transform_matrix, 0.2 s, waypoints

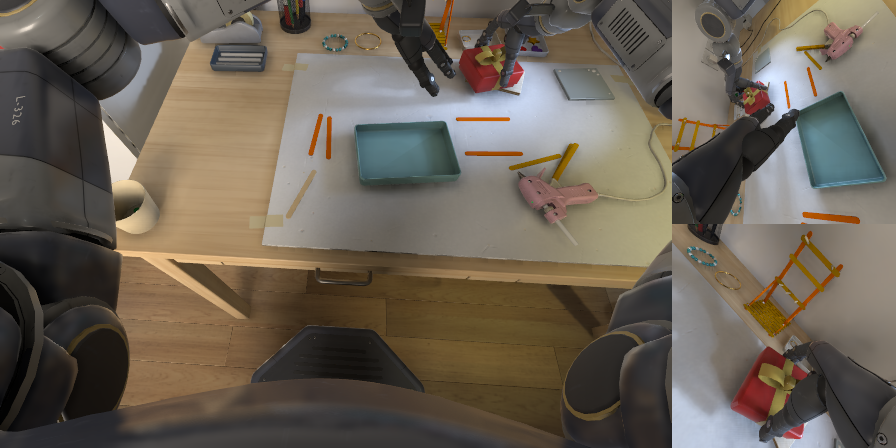R 732 -297 45, 7 2 -100, 96 28 7, 96, tips 14 -10 124, 24 104 125, 6 102 125, -10 40 64, -21 39 58. L 539 -59 131, 4 21 -98, -42 89 17, 49, tips 68 -88 87, 34 -145 95, 5 -157 97, -23 -148 93, -49 -124 82. Camera 97 3 476, 46 3 -89, 6 -100 0
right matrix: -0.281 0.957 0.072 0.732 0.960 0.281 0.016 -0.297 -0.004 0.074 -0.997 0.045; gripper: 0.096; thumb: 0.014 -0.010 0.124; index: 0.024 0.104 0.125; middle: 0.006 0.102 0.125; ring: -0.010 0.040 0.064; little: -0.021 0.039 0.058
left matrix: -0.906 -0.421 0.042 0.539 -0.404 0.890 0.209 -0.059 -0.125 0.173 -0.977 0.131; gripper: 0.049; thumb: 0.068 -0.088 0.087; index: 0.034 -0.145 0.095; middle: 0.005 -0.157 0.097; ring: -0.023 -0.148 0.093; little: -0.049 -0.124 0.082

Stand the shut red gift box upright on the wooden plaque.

right matrix: -0.162 0.984 0.071 0.734 0.987 0.162 0.009 -0.303 -0.003 0.072 -0.997 0.044; gripper: 0.081; thumb: 0.015 0.011 0.127; index: 0.023 0.092 0.128; middle: 0.006 0.091 0.126; ring: -0.010 0.040 0.061; little: -0.020 0.039 0.056
left matrix: -0.906 -0.421 0.041 0.539 -0.404 0.890 0.210 -0.059 -0.125 0.173 -0.977 0.131; thumb: 0.068 -0.087 0.087; index: 0.035 -0.146 0.093; middle: 0.006 -0.158 0.097; ring: -0.023 -0.149 0.093; little: -0.050 -0.123 0.082
